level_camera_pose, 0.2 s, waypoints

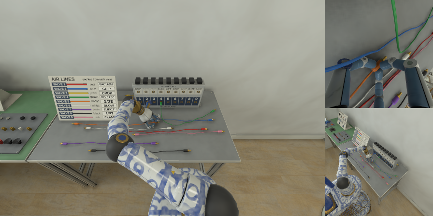R -47 733 527, 54 84 5, 51 -28 -81, 11, tips 0 -15 132, 10 5 130, -12 7 133. Base. Head 0 48. Camera 1595, 0 74 67, 100 0 0
R488683382554584505551472419011t500500500i500500500m500500500 B500500500 E500500

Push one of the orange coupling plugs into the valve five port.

R486676382553584510557473423000t500508495i495496497m510491491
